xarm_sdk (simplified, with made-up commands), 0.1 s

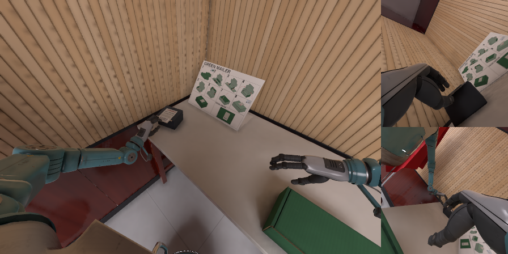R 457 -171 949, 6 50 -86, -1 87 50, 80, tips 15 -1 124, 21 94 125, 4 94 125. L 592 391 860, 90 -7 -42, -42 3 -91, 22, tips 15 -28 124, 21 -65 125, 4 -66 125. Base. Head 22 44. Camera 146 30 1364, 67 27 -69, 37 -93 0
right.set_servo_cartesian([456.9, -170.8, 949.3, 149.9, 3.3, 178.4])
right.set_gripper_position(704)
right.move_thumb(15.1, -0.7, 124.3)
right.move_index(21.4, 93.9, 124.9)
right.move_middle(3.8, 93.8, 124.8)
left.set_servo_cartesian([591.9, 390.8, 860.0, -114.9, 0.0, -94.6])
left.set_gripper_position(198)
left.move_thumb(14.7, -28.2, 124.1)
left.move_index(20.9, -65.4, 125.4)
left.move_middle(3.8, -65.7, 125.1)
base.move(0.0, 0.0, 0.0)
head.move(21.6, 43.9)

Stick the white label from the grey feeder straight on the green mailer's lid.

right.set_servo_cartesian([456.8, -170.9, 949.5, 149.9, 3.4, 178.4])
right.set_gripper_position(703)
right.move_thumb(15.2, -0.3, 124.2)
right.move_index(21.4, 93.9, 124.8)
right.move_middle(3.9, 93.2, 124.8)
left.set_servo_cartesian([607.1, 390.4, 857.9, -114.9, 0.0, -94.5])
left.move_thumb(14.8, -28.0, 124.1)
left.move_index(20.6, -65.6, 125.3)
left.move_middle(3.8, -65.8, 125.1)
base.move(-0.1, -0.1, 0.0)
head.move(21.5, 43.9)
